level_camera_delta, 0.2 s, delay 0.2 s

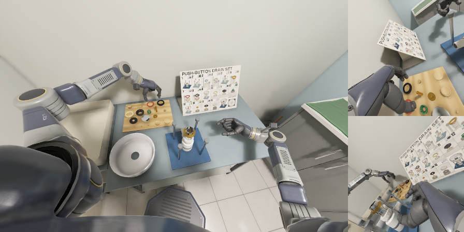R 247 514 322, -97 14 -20, -20 0 98, 29, tips 15 16 124, 15 77 125, 6 44 75, -10 40 66, -22 39 59. L -133 497 539, 0 100 0, -88 0 -48, 64, tips 15 -8 124, 24 -86 126, 6 -86 125, -10 -40 66, -21 -40 59. Base. Head 13 52. Camera 664, 0 79 62, 100 0 0

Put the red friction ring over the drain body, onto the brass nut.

R500500500t500500500i500500500m500500500r500500499l500500500 L457546574501459500501t500500500m500500500r500500500l500500499
